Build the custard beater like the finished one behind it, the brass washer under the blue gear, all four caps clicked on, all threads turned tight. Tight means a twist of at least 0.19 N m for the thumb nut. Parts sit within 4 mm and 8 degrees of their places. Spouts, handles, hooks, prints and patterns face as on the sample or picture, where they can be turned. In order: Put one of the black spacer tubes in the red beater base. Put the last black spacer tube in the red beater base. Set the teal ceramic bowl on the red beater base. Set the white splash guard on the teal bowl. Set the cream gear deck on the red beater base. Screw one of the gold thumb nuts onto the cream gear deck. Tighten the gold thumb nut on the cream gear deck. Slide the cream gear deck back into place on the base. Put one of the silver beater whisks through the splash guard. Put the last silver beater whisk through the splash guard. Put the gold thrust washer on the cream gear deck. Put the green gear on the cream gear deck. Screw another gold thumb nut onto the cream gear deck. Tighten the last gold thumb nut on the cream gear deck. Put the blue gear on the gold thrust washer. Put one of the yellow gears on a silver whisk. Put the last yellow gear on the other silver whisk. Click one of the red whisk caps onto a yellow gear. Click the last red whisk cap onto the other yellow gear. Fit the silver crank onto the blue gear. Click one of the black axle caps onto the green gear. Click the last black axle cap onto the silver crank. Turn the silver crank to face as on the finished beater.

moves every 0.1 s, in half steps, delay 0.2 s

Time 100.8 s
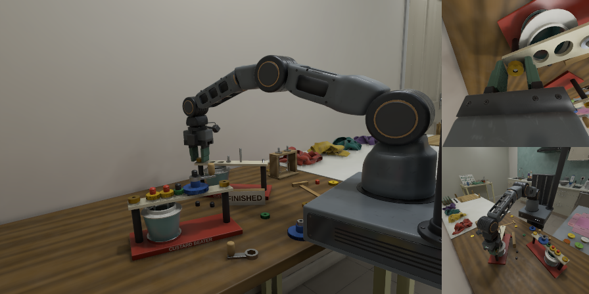C511 R478565506500600500592500460035e541494452

hold
R500500500500502500483
R501500501500502500500
hold
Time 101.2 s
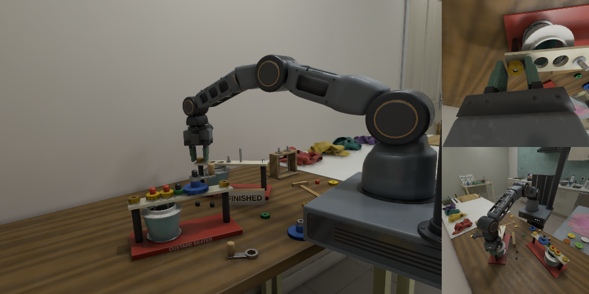C511 R478565506500600500598500481035e541493452

R500500500
hold
hold
hold
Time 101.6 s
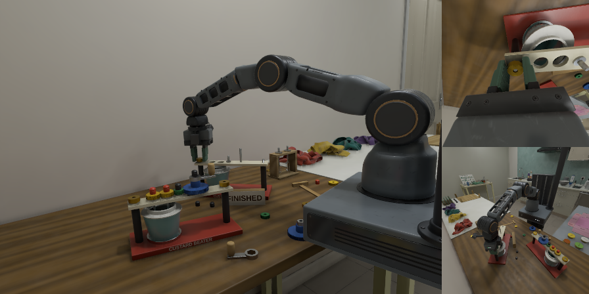C511 R479565506500600500598500480027e541493452

hold
R500500500500542500500
R500500500500584500500
R500500500500486500500
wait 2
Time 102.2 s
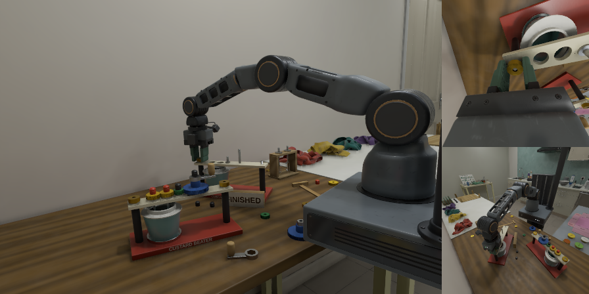C511 R479565506501600500588500452027e541493452

hold
hold
R500500500500508500500
R500500500500516500500
R500500500500514500500
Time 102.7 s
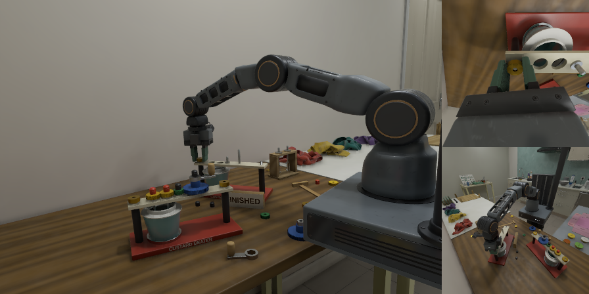C511 R479565506500600500597500476027e541493452

hold
hold
R500500500500518500500
R500500500500530500500
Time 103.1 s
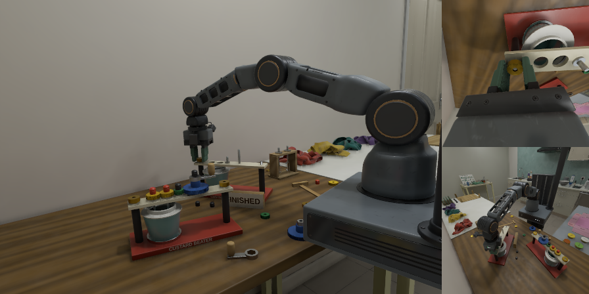C511 R479565506500600500595500470027e541493452

R500500500500524500500
hold
hold
R500500500500504500510
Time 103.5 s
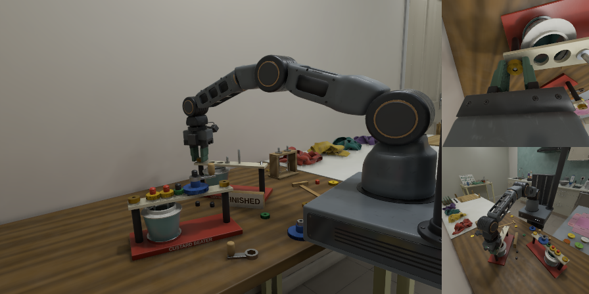C511 R478565506500600500590500457027e541493452

R500500500500504500509
R500500500500502500500
hold
R500496500
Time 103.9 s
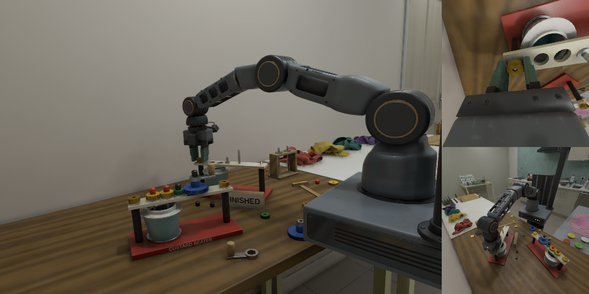C511 R478565506500600500590500456035e541493452

R503478500500498500500
R510458495500496500508
R534454480499488499500
R562464461497480500500
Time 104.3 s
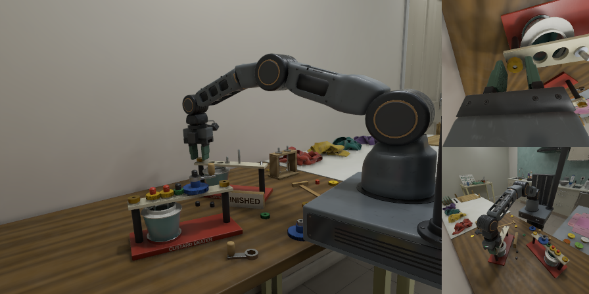C511 R479562506500600500590500457036e541493452

R582482448496476499500
R592496443494474497500
R596508441494474497500
R597512440494472497500
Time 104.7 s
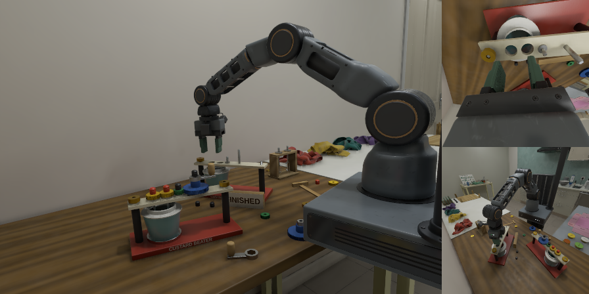C511 R492556497501600499595499470044e549476447

R597516440494472497500
R595522440494472497500
R597528440493474499500
R596534441493474499500
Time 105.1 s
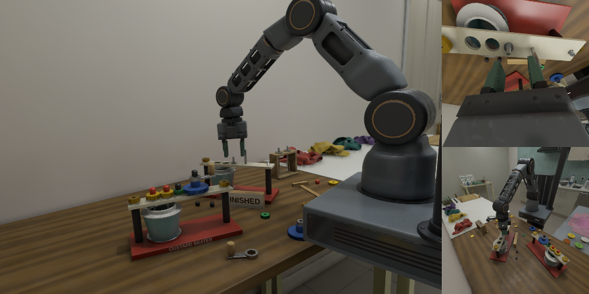C511 R513559485503600495599497490044e560461439

R597548437491474498500
R599562436490472499500
R600578434486472501500
R486502512500502503500
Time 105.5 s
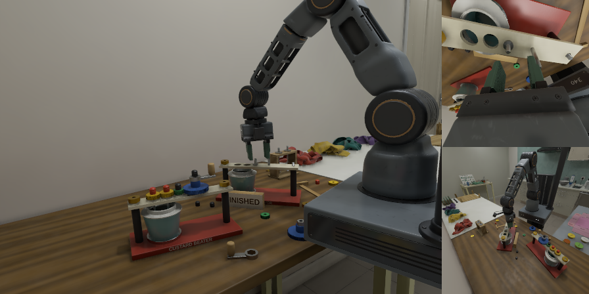C511 R531559475505600496599496509043e570453432

hold
hold
R501500499497500503500
hold
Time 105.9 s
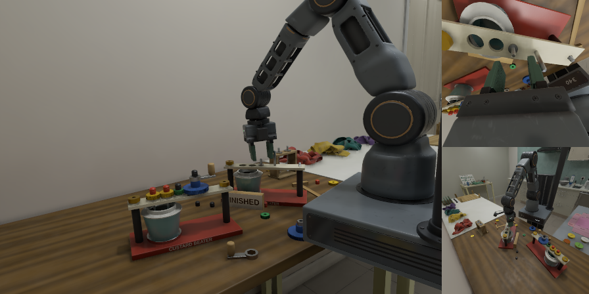C511 R532559475506600497599494510044e572452430

R497492500
R499476501500498500500
R499462501500490500500
R500466500499478501500
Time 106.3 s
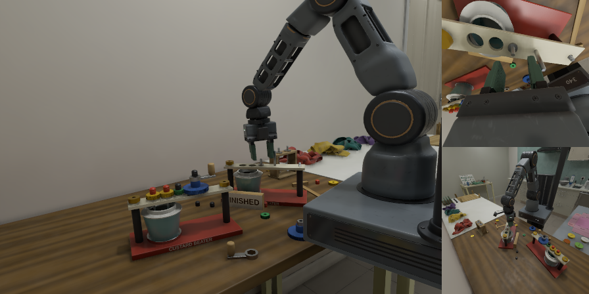C511 R532558475505600496599495510044e572452430

R500478500499468501518
R500484503499462501500
R500484506500460503500
R502486507499460504500
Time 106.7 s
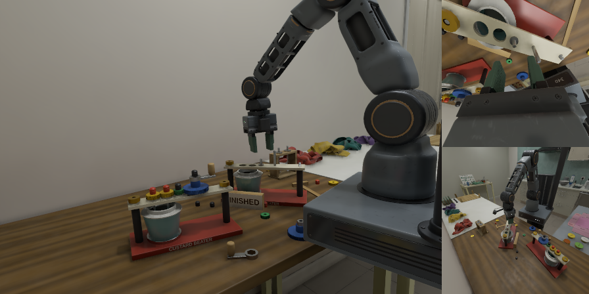C511 R532552475505600497596496527044e575450428

R502488510499462504500
R502496513502462504500
R502504513502462504500
R503512511502462504500
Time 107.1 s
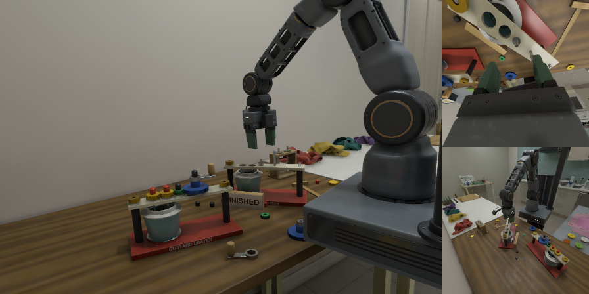C511 R532549477503600497585499553062e576449427

R502516510502462504500
R502516507501462501500
R500516506501462501500
R499516504501462501500
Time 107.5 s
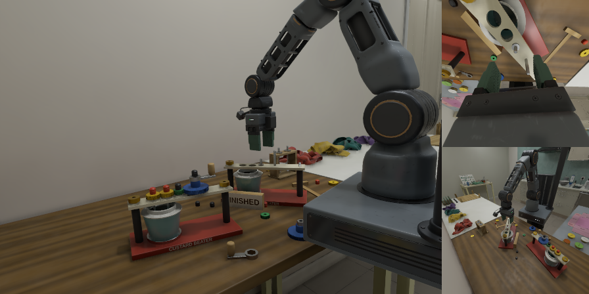C511 R532551479500600499566501575062e576450428

R500516503500462500500
R500516503500462500500
R500520503500466500500
R500526500500476500500
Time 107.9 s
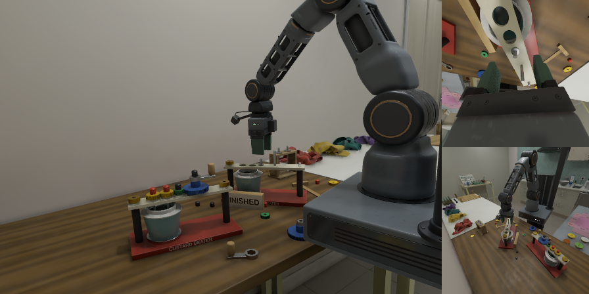C511 R532555480500600499543501590062e575451430

R500526500500486500500
R500516500
hold
hold
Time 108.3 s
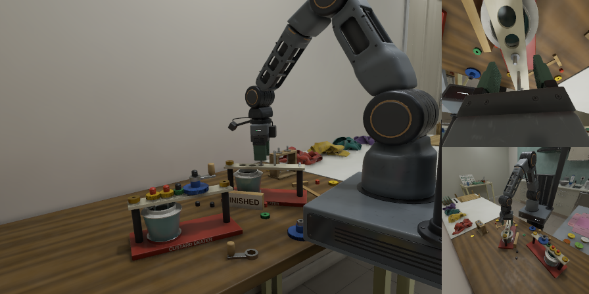C511 R532560480500600499528501596062e573452432

R501516499
R501534499
R500538500
R500530500501500501500
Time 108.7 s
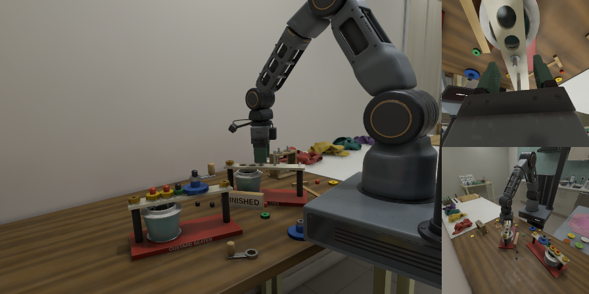C511 R532562480500600499528501596062e572453433

R500516500
R501506499
hold
R500500500500500500475
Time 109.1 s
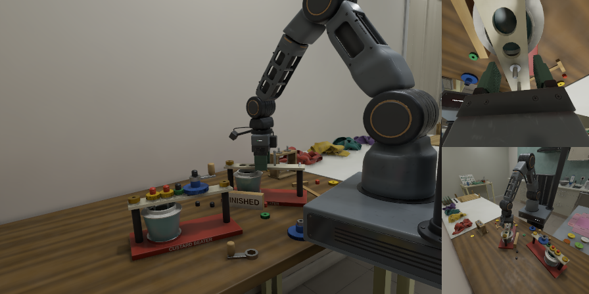C511 R532567480500600500528500596062e570455436

hold
hold
hold
hold
hold
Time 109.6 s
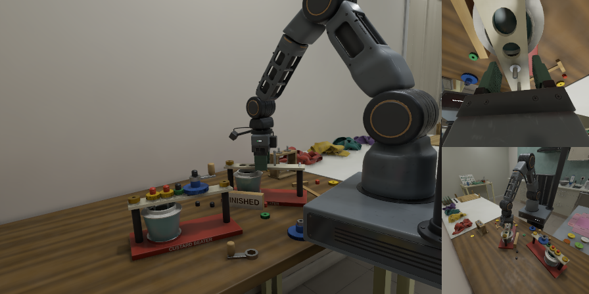C511 R532567480500600500528500596054e570455436

hold
hold
hold
R500500500500500500490
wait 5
R499496501
R500490503
R502486504
R500484506
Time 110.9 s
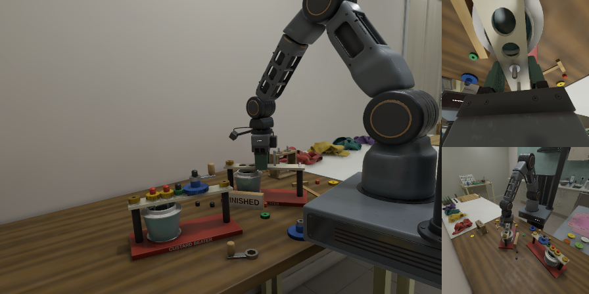C511 R532567480500600500528500596044e570455436

hold
R499486501
R500486500
hold
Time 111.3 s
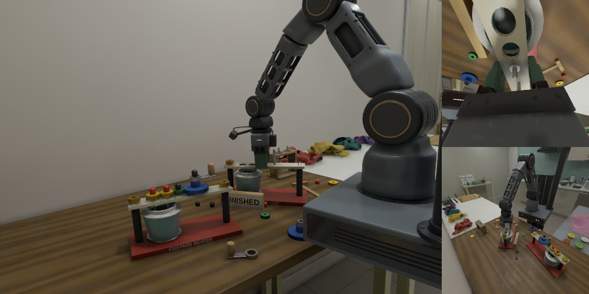C511 R532567481501600499528500596044e570455436

hold
hold
R493488510501498501500
R486488522501496501500
R482488529500494503500
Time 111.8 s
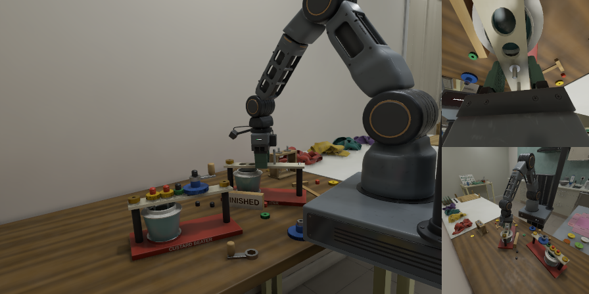C511 R532566481500600499528500596044e570455436

R483478531500492503500
R484476529501492501500
R480480531501494501500
R482488529501494501500
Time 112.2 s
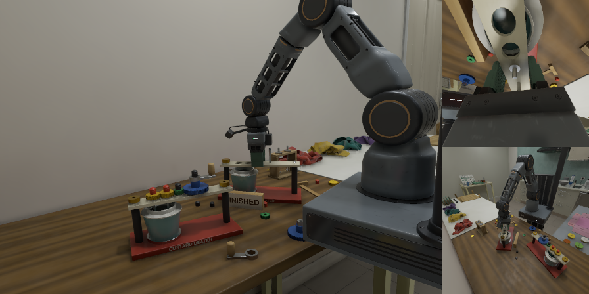C511 R529566486500600499524501597044e568457439

R480488531500492503500
R484488529501492501500
R483486528501494501500
R482486529501494501500
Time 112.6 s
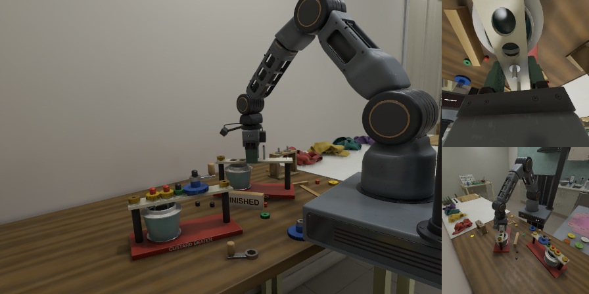C511 R525565492500600499518501598044e566460442

R480486531500492503500
R483488531500492503500
R483488531501494501500
R484486526501494501500
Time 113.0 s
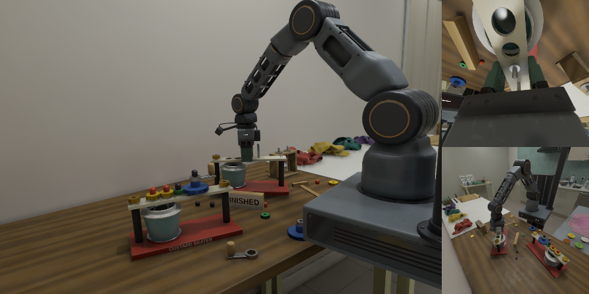C511 R521565499500600499513501599044e563464446

R487486523501494501500
R492490515
R499496504
R501498499
